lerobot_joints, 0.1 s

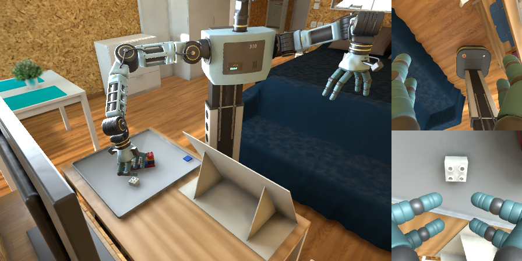R joints 11 94 -49 84 -60 48 12, 360 -535 66, 16 23 -96, -81 59 1, 29, tips 19 -23 109, 19 23 109, -19 23 109, -19 -23 109. L joints 119 42 -103 86 -69 98 -47, 508 214 393, 0 0 -100, 0 -100 0, 112, tips 19 66 131, 19 -66 131, -19 -66 131, -19 66 131. Torso joints 772. Base. Camera 1164 -471 733, -83 19 -52, 23 97 -2
{"right_j1.pos": 11.2, "right_j2.pos": 93.7, "right_j3.pos": -49.4, "right_j4.pos": 84.0, "right_j5.pos": -60.5, "right_j6.pos": 47.7, "right_j7.pos": 11.7, "right_grip.pos": 26, "right_thumb_x.pos": 18.6, "right_thumb_y.pos": -22.7, "right_thumb_z.pos": 109.1, "right_index_x.pos": 18.6, "right_index_y.pos": 22.9, "right_index_z.pos": 108.9, "right_middle_x.pos": -18.6, "right_middle_y.pos": 22.7, "right_middle_z.pos": 108.9, "right_ring_x.pos": -18.6, "right_ring_y.pos": -22.9, "right_ring_z.pos": 108.9, "left_j1.pos": 118.7, "left_j2.pos": 42.0, "left_j3.pos": -103.0, "left_j4.pos": 85.6, "left_j5.pos": -69.5, "left_j6.pos": 98.2, "left_j7.pos": -47.3, "left_grip.pos": 100, "left_thumb_x.pos": 18.6, "left_thumb_y.pos": 66.1, "left_thumb_z.pos": 131.0, "left_index_x.pos": 18.6, "left_index_y.pos": -66.1, "left_index_z.pos": 131.0, "left_middle_x.pos": -18.6, "left_middle_y.pos": -66.1, "left_middle_z.pos": 131.0, "left_ring_x.pos": -18.6, "left_ring_y.pos": 66.1, "left_ring_z.pos": 131.0, "t1.pos": 771.6, "forward.pos": 0.0, "left.pos": 0.0, "turn_left.pos": 0.0}

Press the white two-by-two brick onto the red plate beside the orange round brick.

{"right_j1.pos": 11.0, "right_j2.pos": 93.9, "right_j3.pos": -49.7, "right_j4.pos": 84.4, "right_j5.pos": -60.8, "right_j6.pos": 46.9, "right_j7.pos": 11.8, "right_grip.pos": 26, "right_thumb_x.pos": 18.6, "right_thumb_y.pos": -23.0, "right_thumb_z.pos": 108.4, "right_index_x.pos": 18.6, "right_index_y.pos": 22.8, "right_index_z.pos": 109.0, "right_middle_x.pos": -18.6, "right_middle_y.pos": 22.3, "right_middle_z.pos": 108.1, "right_ring_x.pos": -18.6, "right_ring_y.pos": -23.1, "right_ring_z.pos": 109.0, "left_j1.pos": 118.7, "left_j2.pos": 42.0, "left_j3.pos": -103.0, "left_j4.pos": 85.6, "left_j5.pos": -69.5, "left_j6.pos": 98.2, "left_j7.pos": -47.3, "left_grip.pos": 100, "left_thumb_x.pos": 18.6, "left_thumb_y.pos": 66.1, "left_thumb_z.pos": 131.0, "left_index_x.pos": 18.6, "left_index_y.pos": -66.1, "left_index_z.pos": 131.0, "left_middle_x.pos": -18.6, "left_middle_y.pos": -66.1, "left_middle_z.pos": 131.0, "left_ring_x.pos": -18.6, "left_ring_y.pos": 66.1, "left_ring_z.pos": 131.0, "t1.pos": 771.6, "forward.pos": 0.0, "left.pos": 0.0, "turn_left.pos": 0.0}
